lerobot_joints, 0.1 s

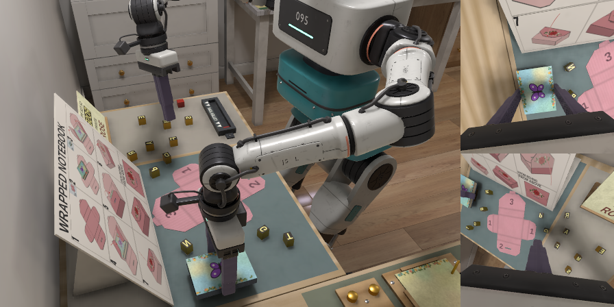R joints 96 28 -89 87 -76 84 -130, 492 -60 146, -4 23 -97, 15 -96 -24, 0. L joints 99 44 -114 70 103 -76 13, 560 345 43, 0 0 -100, -18 -98 0, 85. Torso joints 316. Base. Camera 787 789 721, -38 -69 -62, -88 48 0
{"right_j1.pos": 96.4, "right_j2.pos": 27.8, "right_j3.pos": -88.9, "right_j4.pos": 86.9, "right_j5.pos": -75.9, "right_j6.pos": 83.8, "right_j7.pos": -129.6, "right_grip.pos": 0, "left_j1.pos": 99.0, "left_j2.pos": 44.0, "left_j3.pos": -113.6, "left_j4.pos": 70.0, "left_j5.pos": 102.5, "left_j6.pos": -76.3, "left_j7.pos": 12.7, "left_grip.pos": 67, "t1.pos": 315.9, "forward.pos": 0.0, "left.pos": 0.0, "turn_left.pos": 0.0}

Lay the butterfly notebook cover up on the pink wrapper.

{"right_j1.pos": 94.9, "right_j2.pos": 28.0, "right_j3.pos": -89.5, "right_j4.pos": 87.4, "right_j5.pos": -77.1, "right_j6.pos": 82.4, "right_j7.pos": -129.7, "right_grip.pos": 0, "left_j1.pos": 100.8, "left_j2.pos": 44.2, "left_j3.pos": -112.7, "left_j4.pos": 72.8, "left_j5.pos": 102.3, "left_j6.pos": -78.1, "left_j7.pos": 11.8, "left_grip.pos": 62, "t1.pos": 315.8, "forward.pos": 0.0, "left.pos": 0.0, "turn_left.pos": 0.0}
